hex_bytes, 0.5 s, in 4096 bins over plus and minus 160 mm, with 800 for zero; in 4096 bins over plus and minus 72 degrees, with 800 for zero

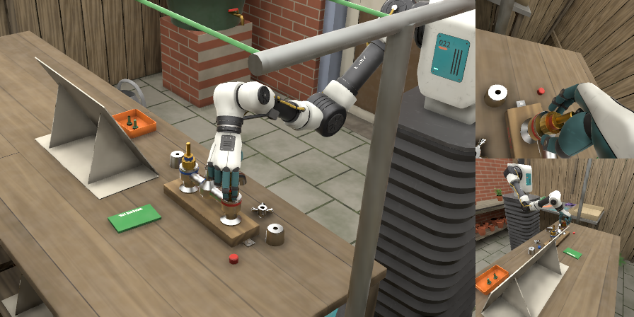R 3 827 1246, -1 100 1, -10 1 -100, 40, tips 15 19 124, 24 74 126, 6 74 126, -10 40 66, -21 39 60. Base. Camera 949, 1 51 86, 100 -2 0

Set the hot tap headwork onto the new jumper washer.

801805801800804331A628088388018007B28008007B3801800800800800800800800800800
